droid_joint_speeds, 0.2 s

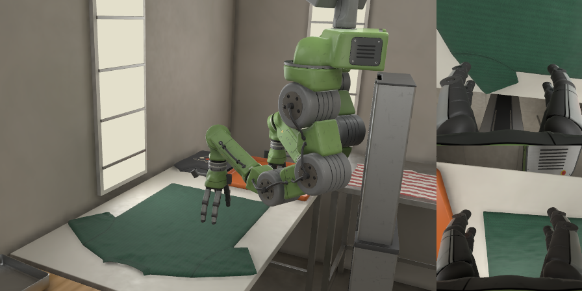R joints 46 -37 48 106 110 160 -26, 260 -381 137, 0 0 -100, 0 100 0, 126, tips 18 -74 147, 18 74 147, -18 74 147, -18 -74 147. L joints -37 -23 70 61 127 139 -106, 389 -36 143, 0 0 -100, 0 -100 0, 126, tips 18 74 147, 18 -74 147, -18 -74 147, -18 74 147. Torso joints 790. Base. Camera -54 1292 779, 30 -91 -28, -94 -33 3

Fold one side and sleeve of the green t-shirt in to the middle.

[0.01, 0.00, 0.00, 0.00, 0.00, 0.00, -0.01, 0.00, 0.000, 0.000, 0.000, 0.000, 0.000, 0.000, 0.000, 0.000, 0.000, 0.000, 0.000, 0.000, 0.00, -0.01, 0.01, 0.00, 0.00, 0.00, 0.00, 0.00, 0.000, 0.000, 0.000, 0.000, 0.000, 0.000, 0.000, 0.000, 0.000, 0.000, 0.000, 0.000, 0.000, 0.128, -0.231, -0.24]
